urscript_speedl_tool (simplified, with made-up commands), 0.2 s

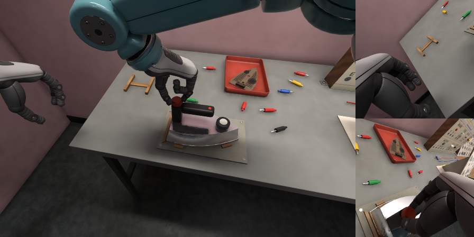R -2 280 290, -1 100 1, 96 1 28, 11, tips 15 29 124, 16 64 125, 7 44 63. L -280 268 247, 0 100 0, -23 0 -97, 38, tips 15 -20 124, 23 -73 125, 6 -73 126. Base. Camera 1209, 0 77 63, 100 0 0

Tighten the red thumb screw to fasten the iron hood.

right: speedl(in_tool([-0.002, 0.000, -0.010, -0.01, 0.01, -0.19]), a=5)
right: rq_move(224)
right: set_thumb([-0.007, -0.034, 0.006])
right: set_index([-0.003, 0.030, 0.006])
right: set_middle([0.000, 0.000, 0.000])
left: speedl(in_tool([0.000, 0.000, 0.000, 0.00, 0.00, 0.00]), a=5)
left: rq_move(154)
left: set_thumb([0.000, 0.000, 0.000])
left: set_index([0.000, 0.000, 0.000])
left: set_middle([0.000, 0.000, 0.000])
set_base([0.000, 0.000, 0.00])
